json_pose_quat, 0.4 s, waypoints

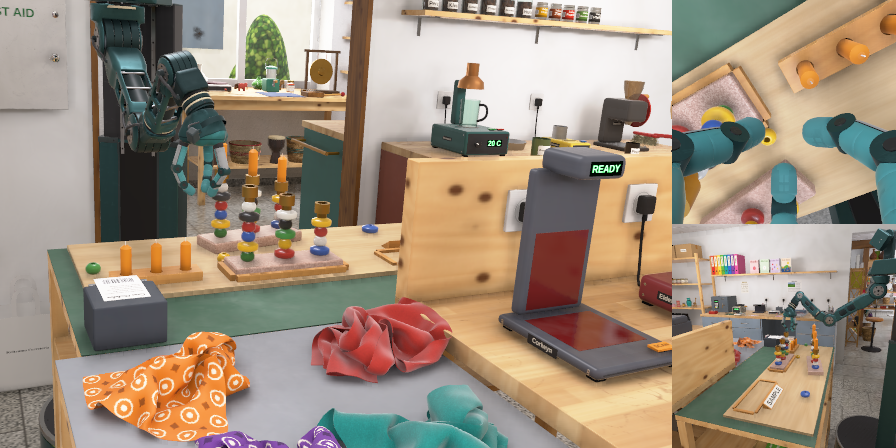R 529 333 202, 0 0 -100, -48 -88 0, 30, tips 0 -24 152, 20 12 151, -20 12 152. Base. Camera 1950 678 525, -97 -5 -26, -7 100 6
{"arm": {"position": [0.529, 0.333, 0.202], "rotation": [0.000, 0.968, -0.249, -0.001], "gripper": 0.030, "thumb": [0.000, -0.024, 0.152], "index": [0.020, 0.012, 0.151], "middle": [-0.020, 0.012, 0.152]}, "base": [0.000, 0.000, 0.000]}

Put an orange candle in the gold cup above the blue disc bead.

{"arm": {"position": [0.598, 0.210, 0.133], "rotation": [0.001, 0.962, -0.274, 0.002], "gripper": 0.031, "thumb": [0.000, -0.024, 0.153], "index": [0.021, 0.012, 0.152], "middle": [-0.021, 0.012, 0.153]}}
